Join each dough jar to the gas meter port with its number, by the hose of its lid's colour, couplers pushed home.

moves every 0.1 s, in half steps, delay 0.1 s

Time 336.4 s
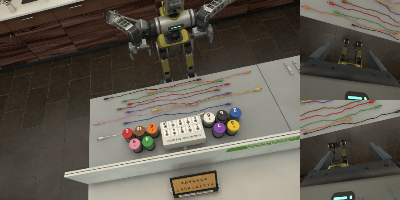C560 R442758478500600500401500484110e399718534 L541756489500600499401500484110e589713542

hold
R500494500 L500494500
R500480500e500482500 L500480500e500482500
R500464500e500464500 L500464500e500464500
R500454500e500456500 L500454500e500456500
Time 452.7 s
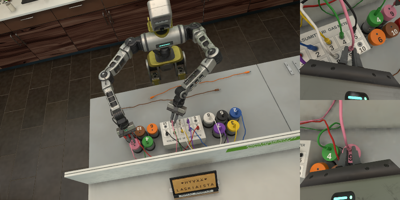C560 R422805344524579443407501462012e383759442 L485805375469579447414500551012e554742451

R500516498 L502518500e498506498
R500518500 L502520500e496504498
R500520500 L502520498502500500500e496508498
R498528500502500502500 L502528498504500498500
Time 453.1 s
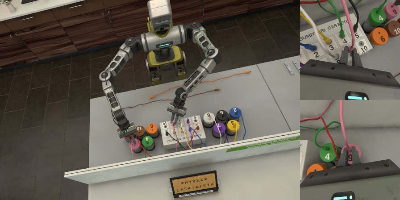C560 R422808344523579443407500463012e383760442 L486808375468579447414500551012e554743450

R498540500506500504500 L506540498506498498500
R496548498510500504500 L510550498508498496500
R496556498512500504500e520510489 L512558498510498494500
R494564498512500504500 L512566498512498492500
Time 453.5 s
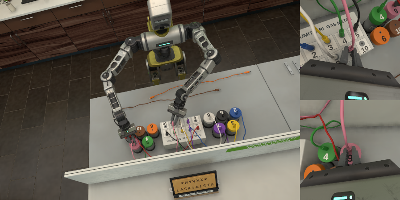C560 R422811344522579443407500463012e385762441 L485810375467578447414499551012e553746450

R494564498512500504500 L512568496514498492500
R494566498 L512566496
R494560498 L512560498
R496542500508500504500 L508542498508498492500
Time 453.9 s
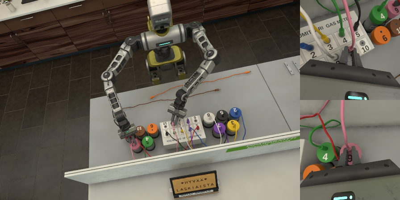C560 R422811344523579443407500463012e386762441 L485811375467578447414498551012e553748450

R498522502504500502500 L506524500504498494500
R498506502502500502500 L504506500502500496500
R500494502500500500500 L502494502500500498500e500482502
R500492502 L502492502e496484500
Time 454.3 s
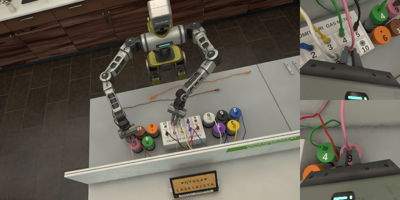C560 R422811344523579443407500463012e384762442 L485811375468578447414499551012e554746450

R500490502498500500500
hold
hold
R500490502498500500510 L502492502498500500510
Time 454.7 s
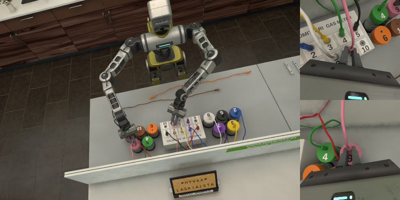C560 R422811344523579443407500463012e383761442 L485811375468579447414499551012e554745450

R500490502498500500509 L502492502498500500509
hold
L500502500
R498498502 L502496502
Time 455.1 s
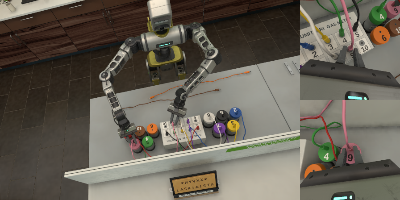C560 R422809344523578442407499463021e383761443 L486810375468578446414500551021e554744450

R496478514 L508476512
R491456532502498502500 L515456528502502496500
R485438554506492508500 L525440551508506488500
R480430573510488516500 L530436565513510480500
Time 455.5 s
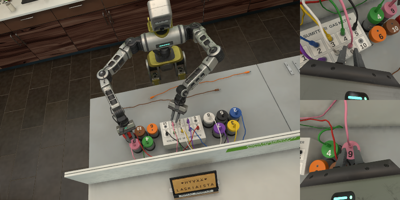C560 R421803349522579443408499462021e380759445 L488803379469580448415501552021e557740452

R480428587515484524500e465454533 L530446565515512476500
R479436595519478531500e469454533 L530462561517512474500e509454520
R475448599521474535500 L538470565519514473500e509458520
R471464599523474537500 L546474569521516469500e511464520
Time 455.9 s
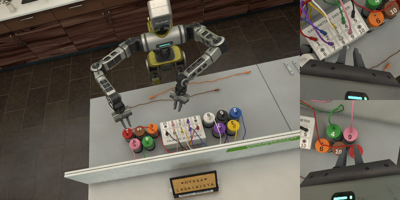C560 R416788368513588455415486449021e371750452 L495792393480589460420510560021e562730457

R469484595525472539500 L552486567523516469500e513474518
R470500585527472541500 L556498562521516471500e514480516
R470514579527472541500 L560506558521516471500e514484516
R468522575525472539500 L563510554521516471500e514488514
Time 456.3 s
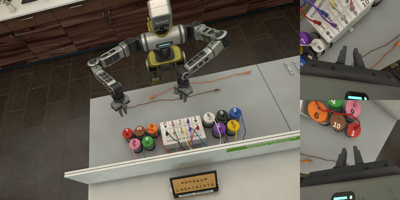C560 R409785388493596471434474430021e367745457 L506790408498597475431516571021e565723462

R466528569525472539500 L563516552519514471500e514492512
R468532561523474537500 L567522552519514471500e514494510
R477526545517480528500 L580526556521516467500e516496512
R483518530513488520500 L590530565525520463500e518498512
